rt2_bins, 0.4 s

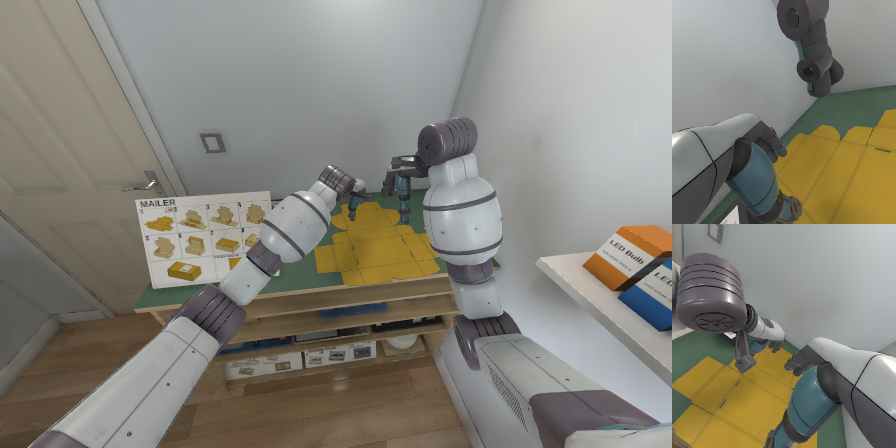R 673 -292 1159, 0 0 -100, 100 0 0, 119, tips 21 -14 152, 30 130 154, 6 130 155. L 840 -219 1042, 22 -12 -97, -84 48 -25, 70, tips 22 -13 153, 30 -103 155, 6 -103 155. Base. Camera 151 -15 1529, 77 -14 -62, -18 -98 0

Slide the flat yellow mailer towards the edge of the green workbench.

0 128 128 128 128 128 128 0 128 128 128 128 128 128 128 128 128 128 128 128 128 128 128 104 128 128 128 128 128 128 128 128 128 147 173 127
